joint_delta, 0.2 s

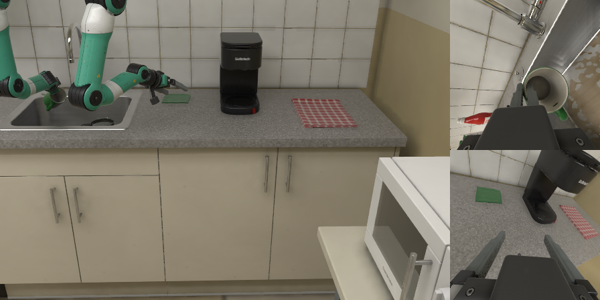R joints 20 -30 132 0 -42 -20, 304 -311 1073, 81 -30 -50, -16 -94 29, 80. L joints -1 -7 92 -52 -35 -6, 417 303 995, 79 44 -43, -15 -54 -83, 7. Torso joints 462. Base. Camera -1338 -847 1644, 88 18 -44, 20 -98 1

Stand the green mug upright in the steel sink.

R499500500499500501500 L537520490626473466493 B500500500
